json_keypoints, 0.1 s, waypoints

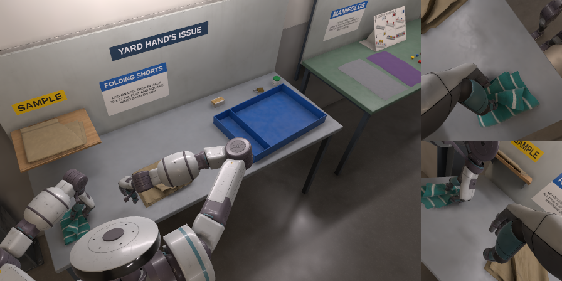R 613 -152 943, 1 0 -100, 97 25 1, 49, tips 21 23 153, 30 93 155, 6 93 155. L 701 121 859, 0 70 -71, 1 71 70, 8, tips 21 -44 153, 30 -73 154, 6 -72 155. Base. Camera -345 8 2328, 57 -38 -73, -53 -85 2
{"right": {"points": [612.0, -152.5, 1062.9, 579.6, -161.1, 942.6, 646.5, -143.5, 943.2], "thumb": [21.5, 23.2, 153.4], "index": [30.0, 92.6, 154.8], "middle": [5.8, 93.0, 154.7]}, "left": {"points": [701.0, 36.8, 945.0, 701.6, 131.0, 869.4, 701.3, 110.7, 849.5], "thumb": [21.5, -43.7, 153.3], "index": [29.8, -72.6, 154.2], "middle": [5.7, -72.5, 154.7]}, "base": [0.0, 0.0, 0.000]}

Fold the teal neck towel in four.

{"right": {"points": [612.1, -151.6, 1062.7, 579.8, -159.9, 942.4, 646.5, -143.0, 943.0], "thumb": [21.8, 22.9, 153.4], "index": [30.0, 91.7, 154.8], "middle": [5.8, 92.9, 154.6]}, "left": {"points": [700.9, 34.6, 947.5, 701.4, 131.5, 874.4, 701.1, 106.1, 849.5], "thumb": [21.5, -40.4, 153.3], "index": [29.8, -77.0, 154.3], "middle": [5.8, -75.8, 154.7]}, "base": [0.4, -0.1, 0.000]}
